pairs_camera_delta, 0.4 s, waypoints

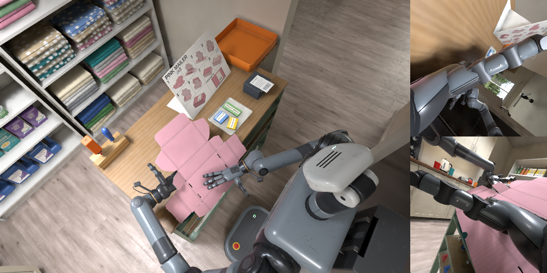R 91 254 1160, -35 72 60, -89 -6 -45, 96, tips 124 2 32, 33 142 97, 6 152 102, -23 156 78. L -95 154 1001, 76 -57 -30, -27 14 -95, 96, tips 124 -1 32, 33 -142 96, 6 -149 106, -23 -150 89. Base. Camera 1970, -6 -47 -88

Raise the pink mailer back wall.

R: position x=+1 y=+5 z=+12 rotation rx=-3.0 ry=+6.5 rz=-2.9 thumb thumb_x=+0 thumb_y=-1 thumb_z=-1 index index_x=+0 index_y=+0 index_z=+0 middle middle_x=+0 middle_y=+0 middle_z=+0 ring ring_x=+1 ring_y=-6 ring_z=+11 | L: position x=-39 y=-3 z=+16 rotation rx=+6.8 ry=-4.1 rz=+1.2 thumb thumb_x=+0 thumb_y=+1 thumb_z=+0 index index_x=+0 index_y=-1 index_z=+0 middle middle_x=+0 middle_y=-3 middle_z=-4 ring ring_x=+1 ring_y=+11 ring_z=+14
